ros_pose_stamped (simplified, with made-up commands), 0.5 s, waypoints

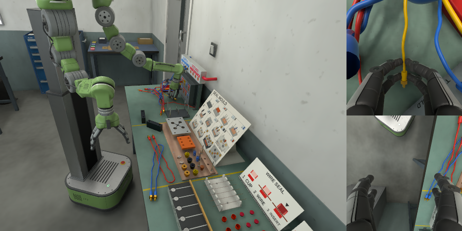R 406 -420 187, 0 0 -100, 82 57 0, 126, tips 18 -74 147, 18 74 147, -18 74 147, -18 -74 147. L 488 427 21, -15 5 -99, 34 94 0, 2, tips 19 8 148, 18 -10 148, -18 -11 146, -18 12 146. Base. Camera 801 -1021 756, -17 83 -52, 97 24 6
right_pose: {position: {x: 0.4060, y: -0.4195, z: 0.1871}, orientation: {x: 0.463, y: 0.886, z: -0.001, w: 0.000}}
right_gripper: {position: 0.1261}
right_thumb: {thumb_x: 0.0184, thumb_y: -0.0738, thumb_z: 0.1467}
right_index: {index_x: 0.0184, index_y: 0.0737, index_z: 0.1467}
right_middle: {middle_x: -0.0184, middle_y: 0.0737, middle_z: 0.1467}
right_ring: {ring_x: -0.0184, ring_y: -0.0736, ring_z: 0.1467}
left_pose: {position: {x: 0.4880, y: 0.4273, z: 0.0214}, orientation: {x: -0.171, y: -0.982, z: -0.012, w: 0.078}}
left_gripper: {position: 0.0017}
left_thumb: {thumb_x: 0.0185, thumb_y: 0.0077, thumb_z: 0.1477}
left_index: {index_x: 0.0184, index_y: -0.0101, index_z: 0.1476}
left_middle: {middle_x: -0.0184, middle_y: -0.0109, middle_z: 0.1462}
left_ring: {ring_x: -0.0184, ring_y: 0.0119, ring_z: 0.1459}
base: {forward: 0.0000, left: 0.0000, turn_left: 0.000}

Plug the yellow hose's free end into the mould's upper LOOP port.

right_pose: {position: {x: 0.4061, y: -0.4197, z: 0.1869}, orientation: {x: 0.463, y: 0.886, z: -0.001, w: 0.000}}
left_pose: {position: {x: 0.4957, y: 0.4232, z: 0.0440}, orientation: {x: -0.171, y: -0.982, z: -0.012, w: 0.078}}
left_gripper: {position: 0.0000}
left_thumb: {thumb_x: 0.0185, thumb_y: -0.0094, thumb_z: 0.1397}
left_index: {index_x: 0.0184, index_y: 0.0139, index_z: 0.1366}
left_middle: {middle_x: -0.0184, middle_y: 0.0092, middle_z: 0.1372}
left_ring: {ring_x: -0.0184, ring_y: -0.0072, ring_z: 0.1379}
base: {forward: 0.0000, left: -0.0001, turn_left: 0.000}
